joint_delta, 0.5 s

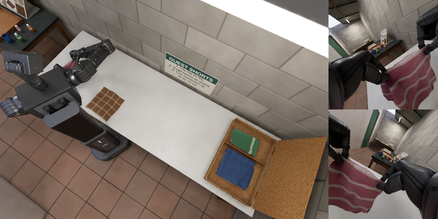R joints 64 56 -103 94 -17 -6 109, 542 -180 215, 18 38 -91, 86 38 33, 0, tips 14 29 104, 14 40 105, 5 38 53, -9 36 47, -18 35 43. L joints 25 6 -64 95 -28 -76 87, 500 -62 216, 38 -18 -91, -91 -26 -33, 0, tips 14 -29 104, 14 -41 105, 5 -38 53, -9 -36 47, -18 -35 43. Torso joints 936. Base. Camera -692 -297 1583, 27 -21 -94, -55 -84 3

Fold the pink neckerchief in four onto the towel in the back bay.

R620478432467584488515500t503534482i507468478m500500500r500500500l500500500 L607492525452605556434500t502468483i507532478m500500500r500501500l500500500 B500500500
